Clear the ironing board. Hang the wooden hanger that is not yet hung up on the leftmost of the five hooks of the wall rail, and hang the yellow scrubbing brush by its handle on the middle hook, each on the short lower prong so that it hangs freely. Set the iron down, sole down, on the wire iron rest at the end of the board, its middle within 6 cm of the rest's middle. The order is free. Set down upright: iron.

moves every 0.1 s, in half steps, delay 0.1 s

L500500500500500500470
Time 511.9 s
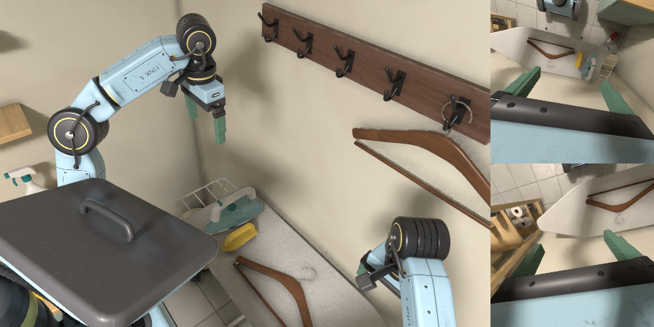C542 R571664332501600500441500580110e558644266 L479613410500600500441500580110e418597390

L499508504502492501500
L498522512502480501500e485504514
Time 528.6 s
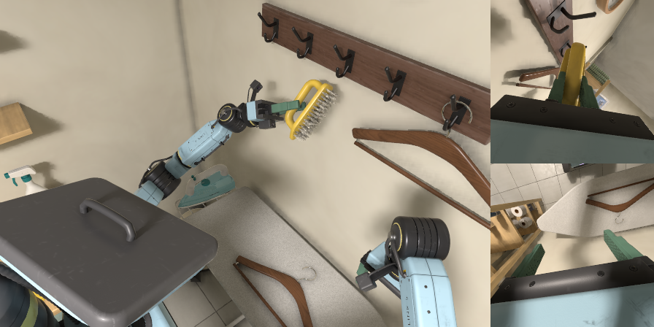C542 R571664332501600500441500580110e558644266 L539609433580453462440447440026e435681437

L529450509485506481500
L513474504492504491500
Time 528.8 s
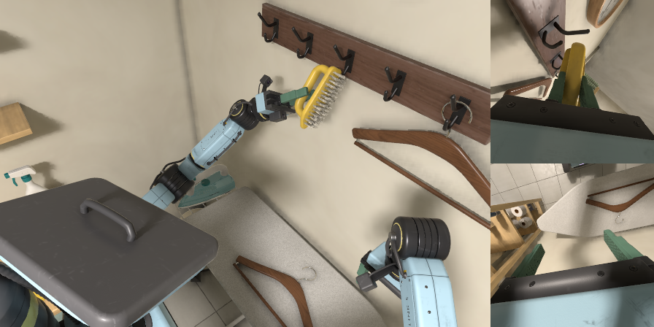C542 R571664331501600500441500580110e558644266 L543602435574443463433448447026e446680432

L502490501497502497500
hold
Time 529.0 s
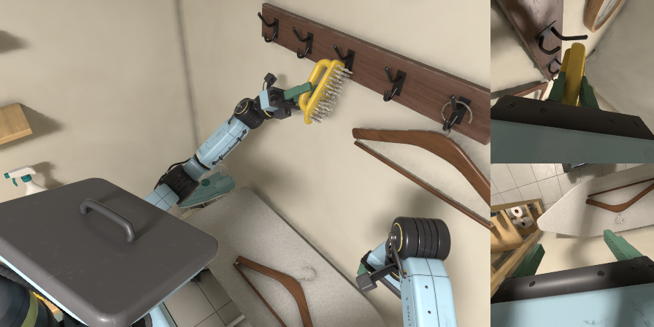C542 R571664331501600500441500580110e558644266 L544600435572441464431448449026e451678430

hold
L514502509
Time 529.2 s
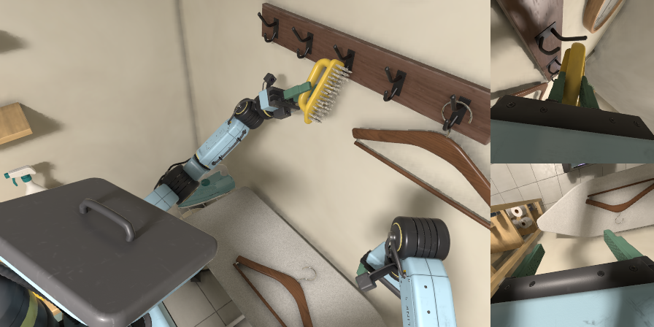C542 R571664332501600500441500580110e558644266 L544600435572440464431449449026e451679430

L526504517498498499500
L527504515
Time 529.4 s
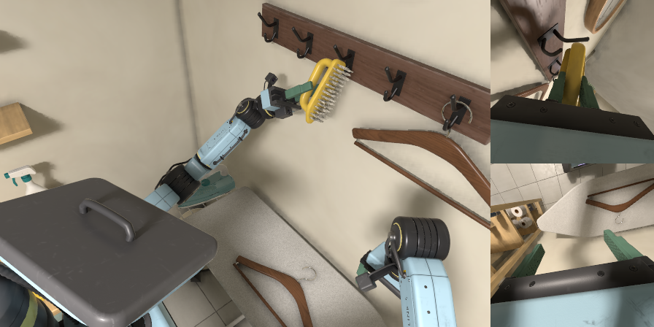C542 R571664332501600500441500580110e558644266 L546600436572440464431448449026e452678430

L519506512
L513506511
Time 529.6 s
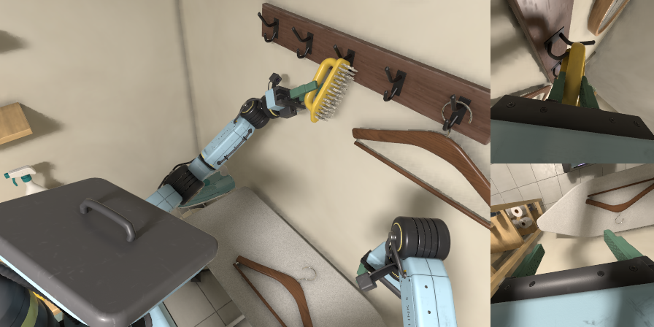C542 R571664332501600500441500580110e558644266 L549601438572440465432448449026e454677428

L511508510
L514508509
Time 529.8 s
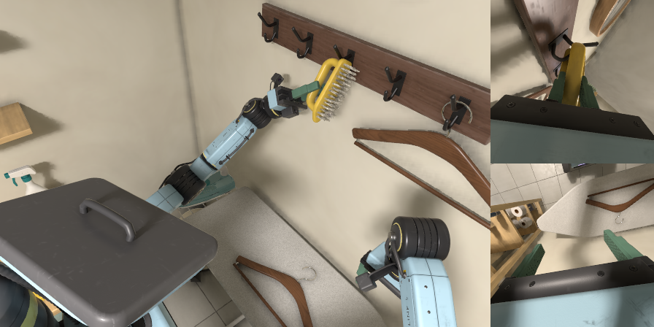C542 R571664332501600500441500580110e558644266 L550602439572440465432448449026e456676427

L514510509
L513512511
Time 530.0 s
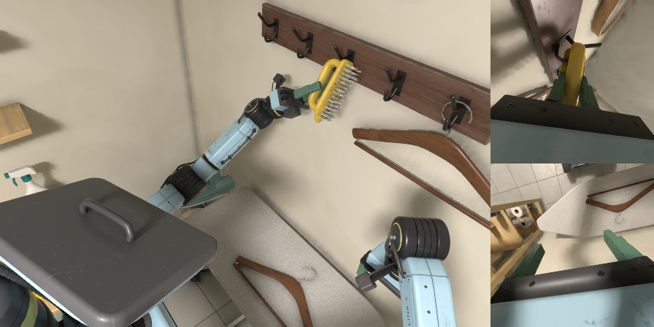C542 R571664331501600500441500580110e558644266 L552602440572440465431449449026e457675426

L511514510
L506516506
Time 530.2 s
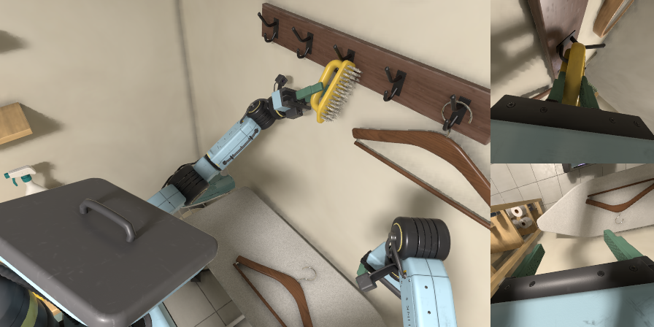C542 R571664331501600500441500580110e558644266 L553604441572440465431448449026e459674425

L504516501
L501510498
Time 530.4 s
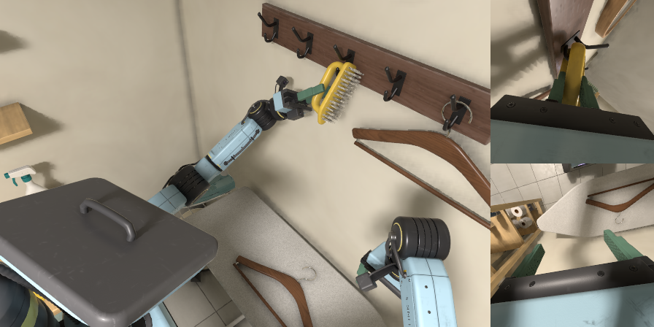C542 R571664332501600500441500580110e558644266 L554606442572440465432448448026e459674425

hold
hold
L497502497502502501531
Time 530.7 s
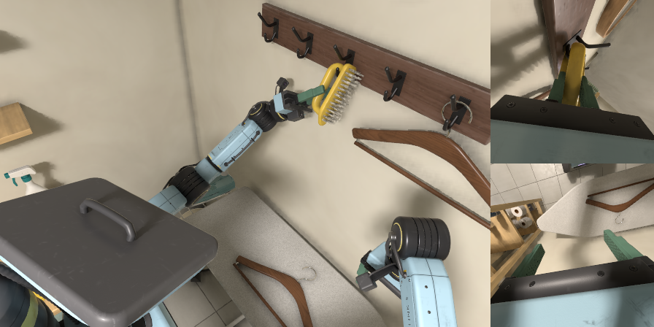C542 R571664332501600500441500580110e558644266 L554606442572440465432448449026e459675425

hold
L497502501500500500500
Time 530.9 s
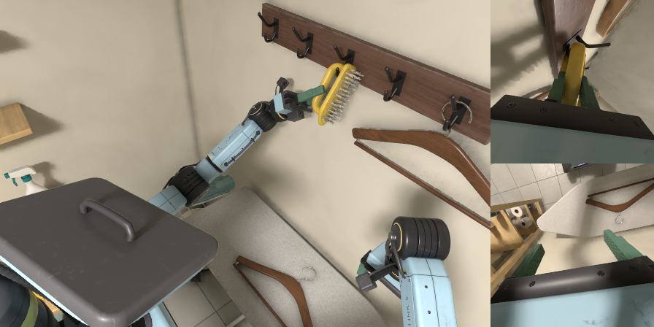C542 R571664332501600500441500580110e558644266 L554606441572440465432448449034e459675425

hold
L500500500
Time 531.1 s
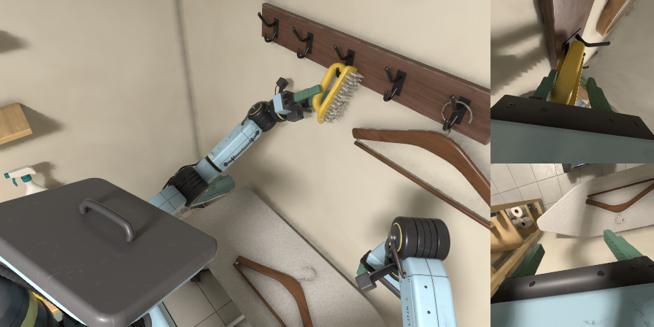C542 R571664331501600500441500580110e558644266 L554606441572440465432448449057e459675425

hold
hold
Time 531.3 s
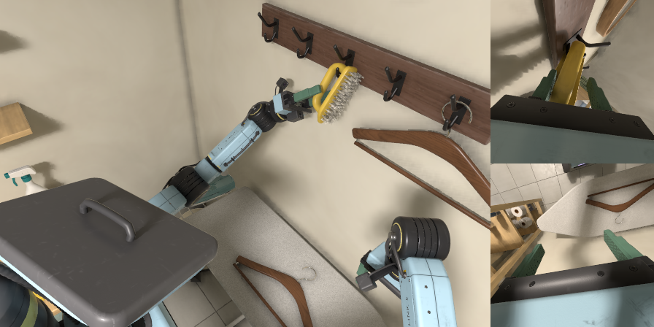C542 R571664332501600500441500580110e558644266 L554607442572440465432448449057e459676425

hold
L488504511
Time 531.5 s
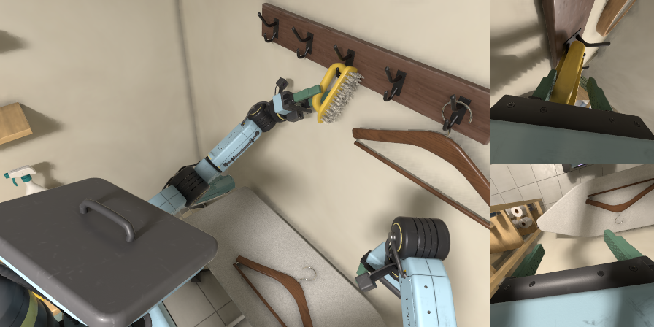C542 R571664331501600500441500580110e558644266 L554606441572440465432448449057e459676425

L477510520
L469514526
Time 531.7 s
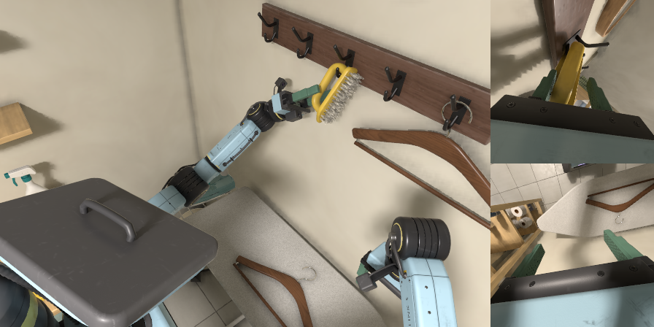C542 R571664331501600500441500580110e558644266 L552607443572440465432448449057e458676425

L467516525
L456520519
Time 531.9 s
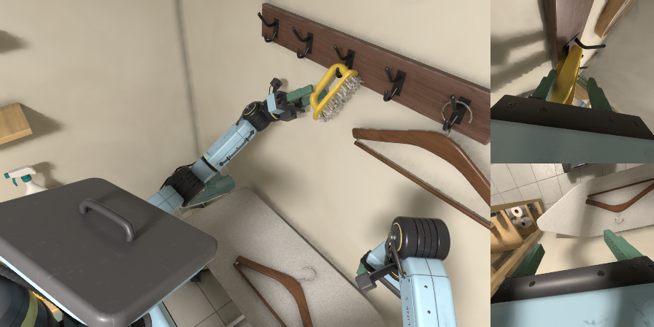C542 R571664332501600500441500580110e558644266 L548609446572440465432448449057e455678428

L445528516502500501519
L434538510508498502500
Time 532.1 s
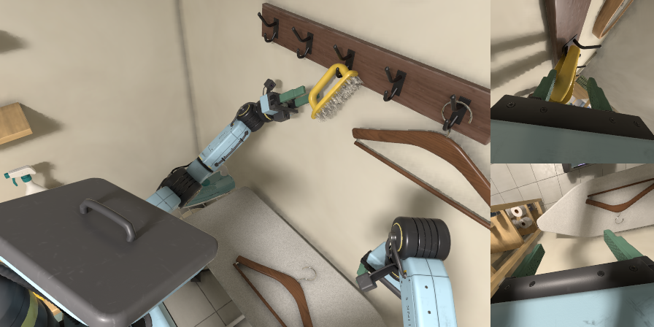C542 R571664331501600500441500580110e558644266 L544611448572440465432448448058e452681429

L432548501515496505500
L452560485530492512500
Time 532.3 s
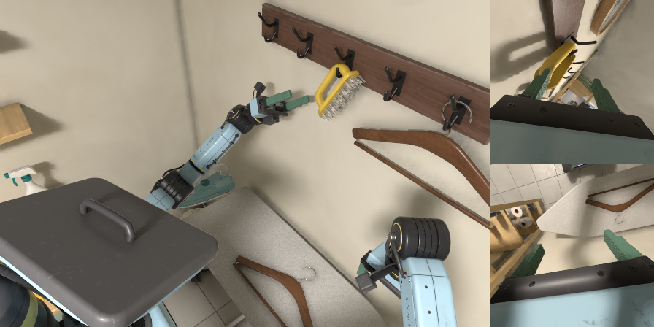C542 R571664332501600500441500580110e558644266 L536616449573442464433449446076e446686432

L477570467545488517500
L489574461551486518500
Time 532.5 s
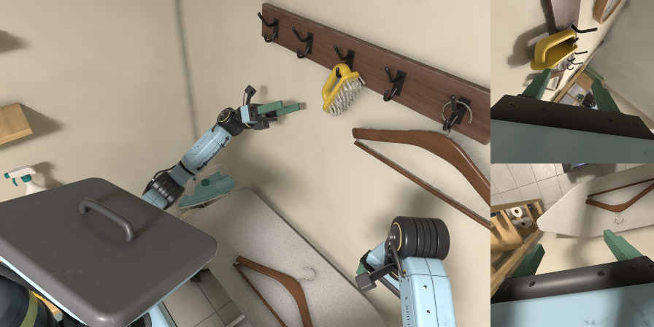C542 R571664332501600500441500580110e558644266 L531625445579454459440456434076e434690435

L494574460550484520500
L493572462552484521500
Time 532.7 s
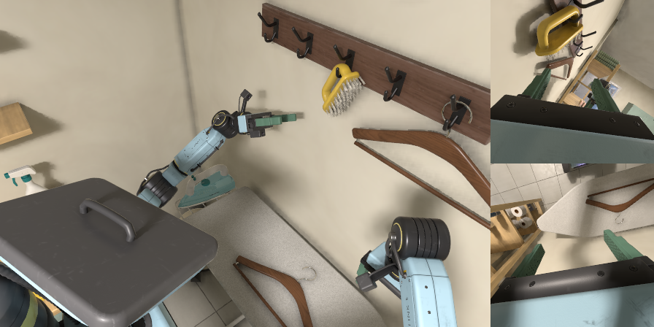C542 R571664331501600500441500580110e558644266 L531631442583465457445463425076e431691436

L493572464553484519500
L495572465552486521500
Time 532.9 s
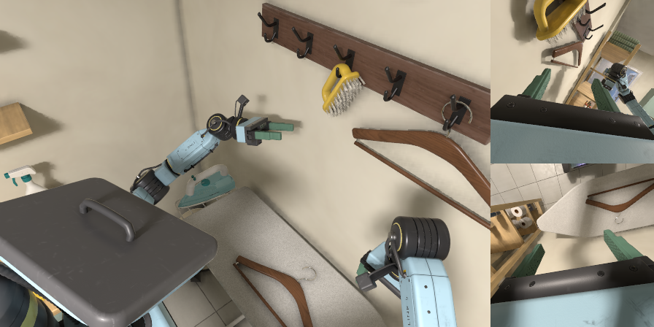C542 R571664332501600500441500580110e558644266 L530638438588480457453475416076e424690438

L494572467550486520500
L493574468550486520500
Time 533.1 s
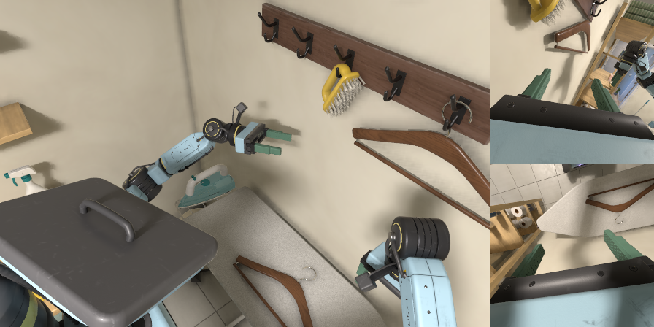C542 R571664332501600500441500580110e558644266 L530646434591495459459489409076e419689439

L494582467551488523500
L494590467550490527500
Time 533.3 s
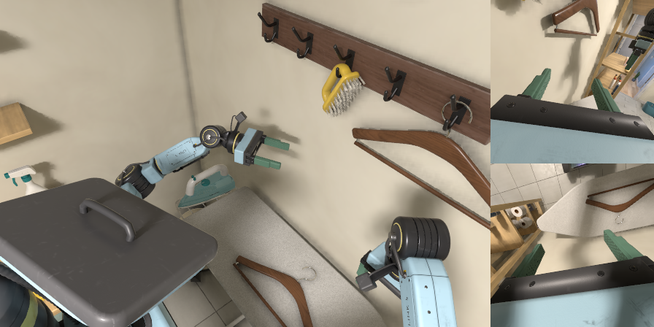C542 R571664332501600500441500580110e558644266 L529655431593509465464504407076e413686440

L498596468547490530500
L502606469545492531500
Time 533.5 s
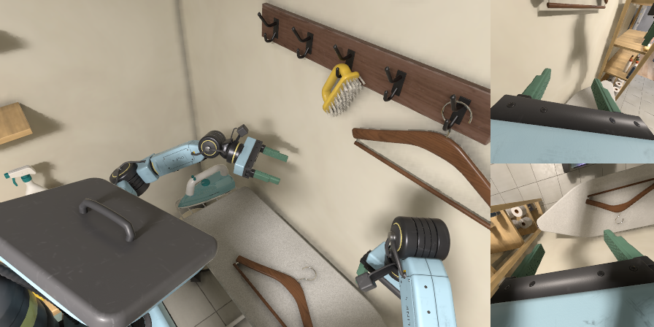C542 R571664331501600500441500580110e558644266 L528665427593525472467518407076e410684440

L503614470543496535500e508486502
L505622472540500540500
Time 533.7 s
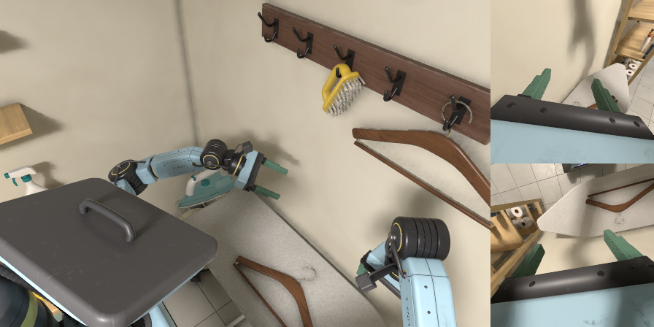C542 R571664331501600500441500580110e558644266 L529677423590539480467530411076e409682441

L509628473537502541500
L510632474530502543500
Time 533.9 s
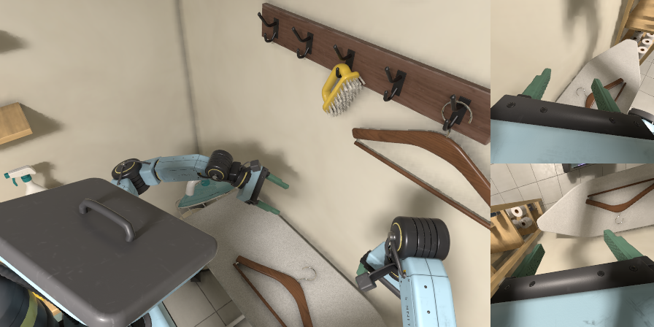C542 R571664331501600500441500580110e558644266 L529691420582555486461537416076e411681441

L511630478524504543500
L514628482518506543500
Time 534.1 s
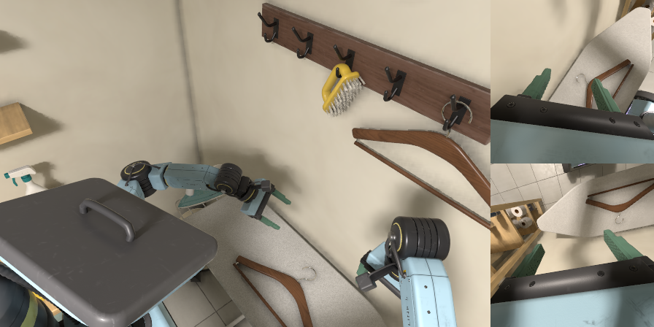C542 R571664331501600500441500580110e558644266 L531705418572569493454540420076e418683440

L516628482513506546500
L516628484508506547500
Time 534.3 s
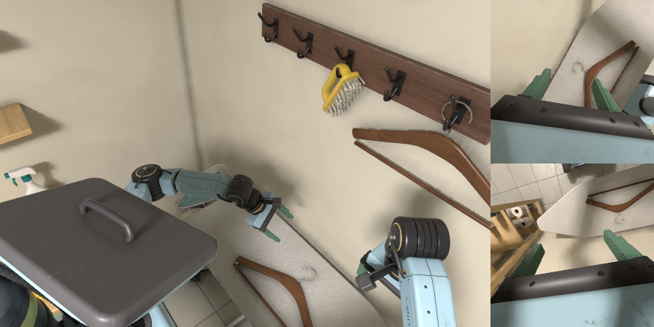C542 R571664332501600500441500580110e558644266 L533723415556583496444534425076e430686437

L518626485506506546500e584522468
L518626485504506545500e589522459
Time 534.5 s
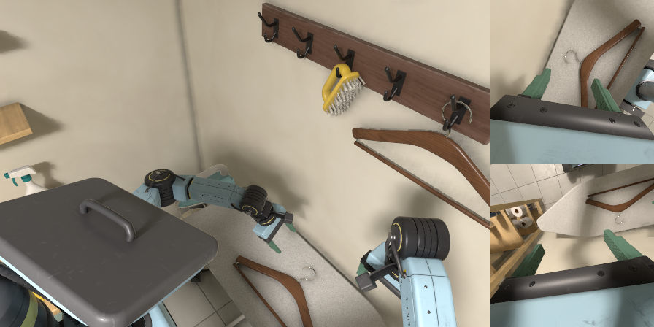C542 R571664331501600500441500580110e558644266 L534734414545589496438528426076e434688436

L517622487505508544500
L515616486505508542500
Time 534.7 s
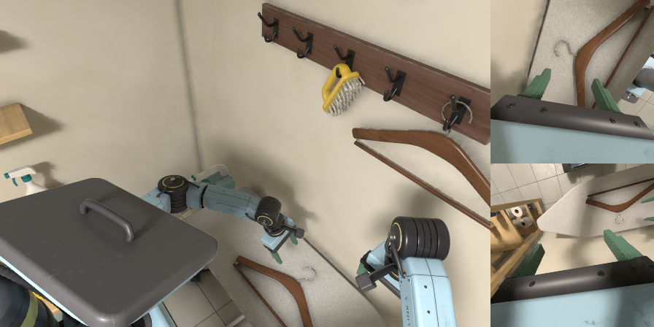C542 R571664332501600500441500580110e558644266 L536747412529596497432518429076e444690431

L514606488504506539500
L511580491505504531500
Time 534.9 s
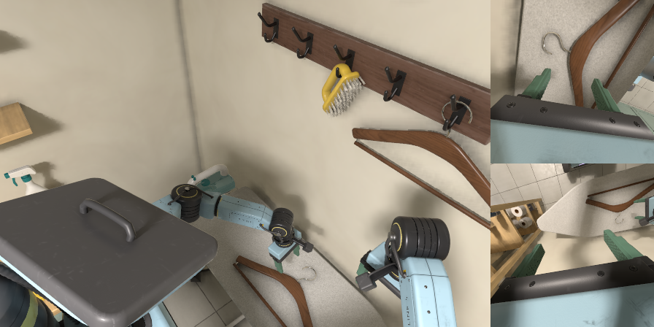C542 R571664332501600500441500580110e558644266 L538760411513599498428508431076e454694425

L506554494504502520500
L504526499
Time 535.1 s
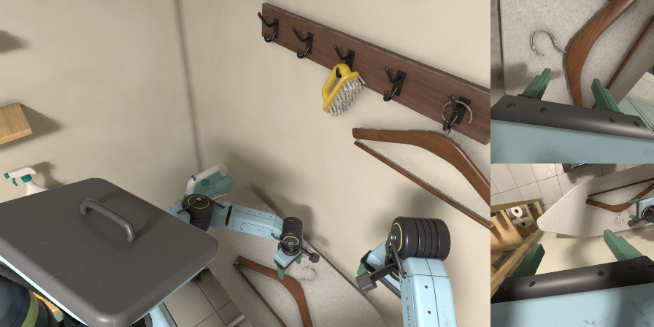C542 R571664331501600500441500580110e558644266 L539768410502600500427501432076e463696417

L502508501501500503500
L499502502500500500500
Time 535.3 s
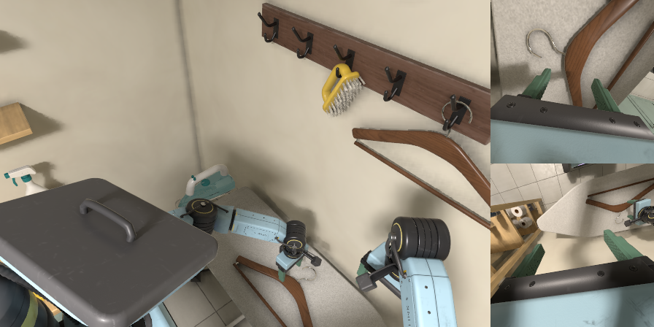C542 R571664331501600500441500580110e558644266 L539770410500600500427500432076e466698413

L500500500
L501504498
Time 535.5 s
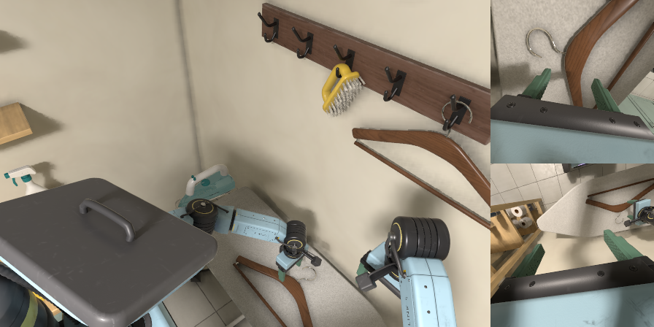C542 R571664331501600500441500580110e558644266 L539770410500600500426500432076e466698413

L499526496
L497554495498500499500
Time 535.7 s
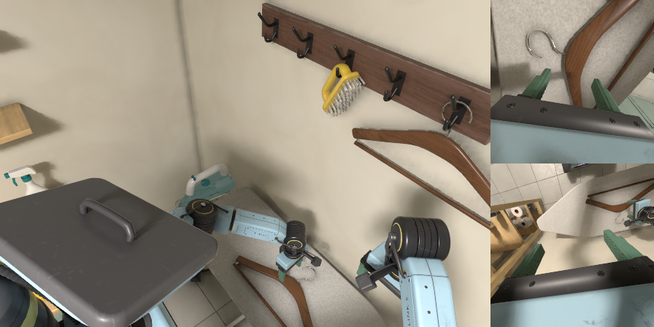C542 R571664331501600500441500580110e558644266 L539771409500600500427500432076e466698413

L497562495
L499556497
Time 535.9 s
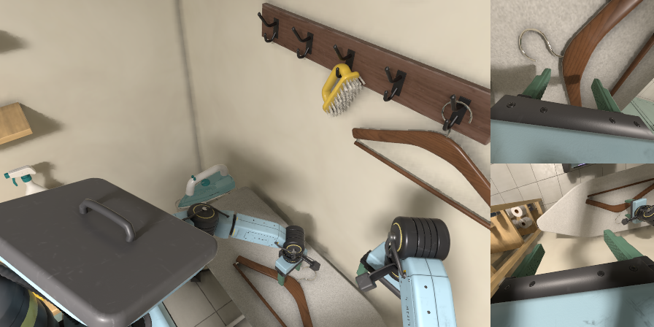C542 R571664331501600500441500580110e558644266 L539778409500600499427499432076e467701411

L501544498
L500530500
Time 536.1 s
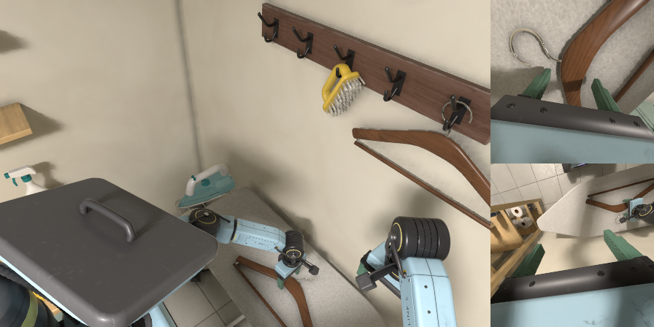C542 R571664332501600500441500580110e558644266 L539783409500600499427499432076e467703408

L500514500
hold
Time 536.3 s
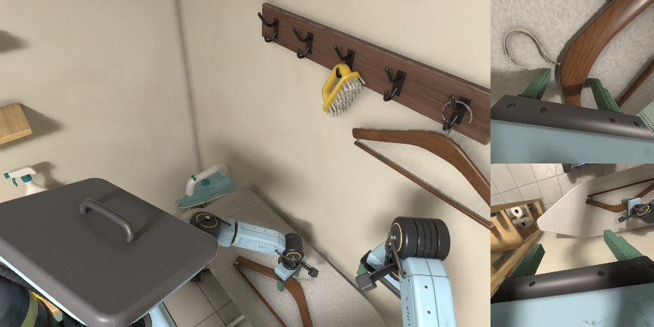C542 R571664331501600500441500580110e558644266 L539786409500600499427500432076e468705406

hold
L500500500500500500460
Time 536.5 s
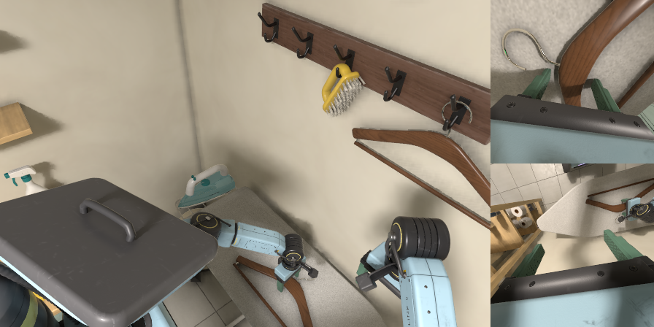C542 R571664332501600500441500580110e558644266 L539786408500600499427500432076e468705406

L500500500500500500460
L500500500500500500460
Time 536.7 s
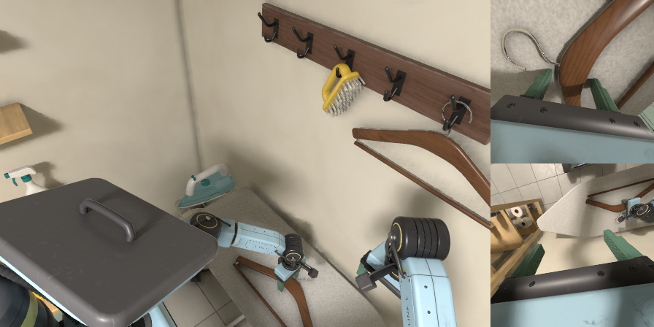C542 R571664331501600500441500580110e558644266 L539786408500600499427500432064e468705406

L500500500500500500460
L500500500500500500490
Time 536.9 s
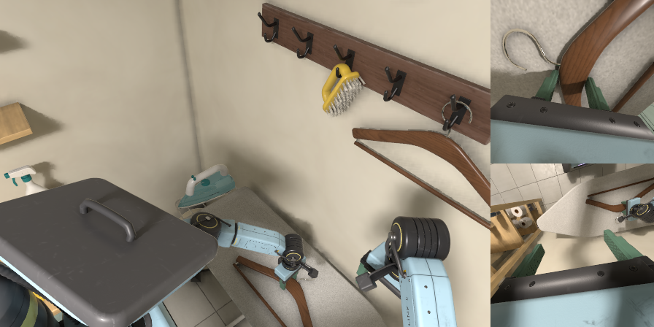C542 R571664332501600500441500580110e558644266 L539786408500600499427500432050e468705406

L500500500500500500490
L500500500500500500490
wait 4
L498470499
L494440498
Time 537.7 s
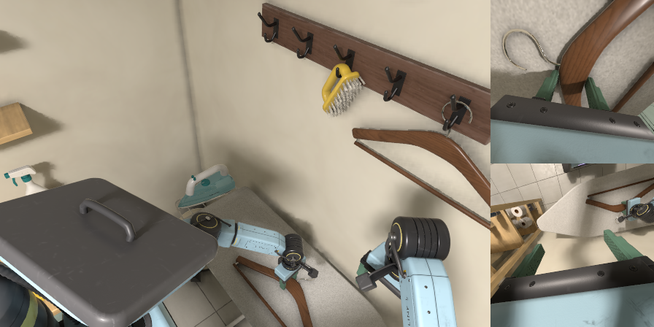C542 R571664331501600500441500580110e558644266 L539786408500600499427500432050e468705406

L489416501501500498500
L484406503504500495500
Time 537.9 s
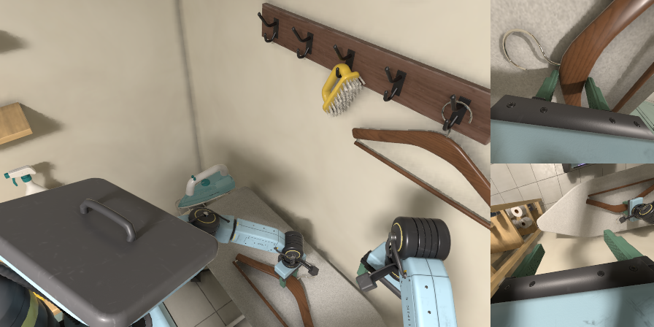C542 R571664332501600500441500580110e558644266 L538780408501600500426500432050e466703410

L480396517507500490500
L474392527511500485500
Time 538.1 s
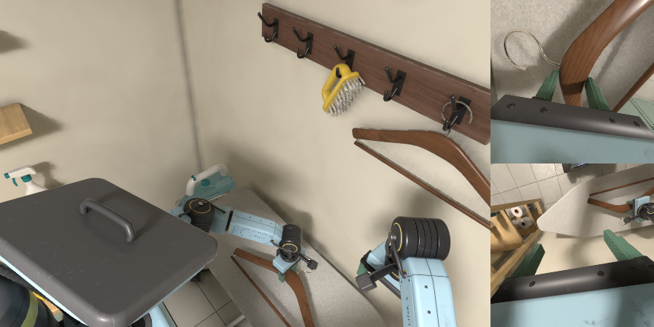C542 R571664332501600500441500580110e558644266 L536770409503600501426503432050e462698417

L468390542516500478500
L463390549519500475500
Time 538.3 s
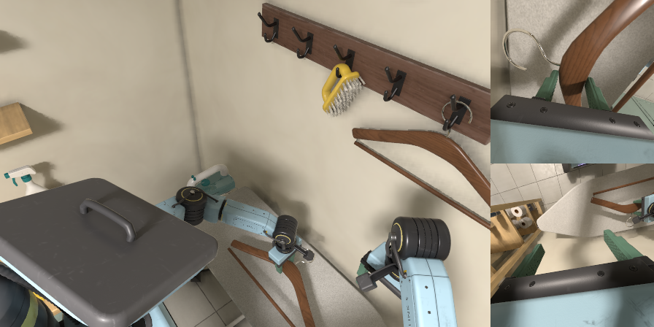C542 R571664331501600500441500580110e558644266 L534759412508599506427510433050e456692424

L460390552521498473500
L460390552521498473500
